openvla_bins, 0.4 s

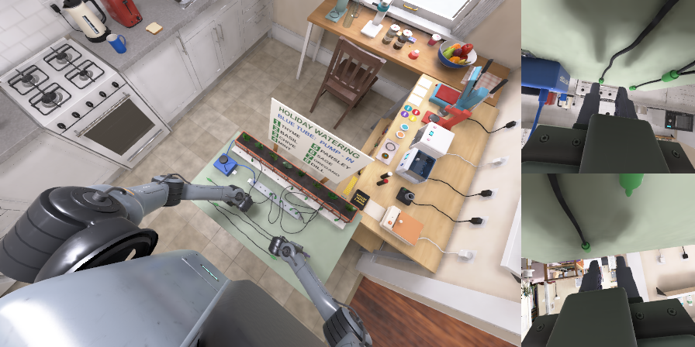R 225 428 870, 72 50 48, 42 -86 28, 25. L -214 96 980, -66 -23 72, -56 79 -26, 25. Base. Camera 1891, 0 -31 -95

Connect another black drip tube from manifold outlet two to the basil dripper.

128 128 128 128 128 128 67 128 128 128 128 128 128 68 128 203 128
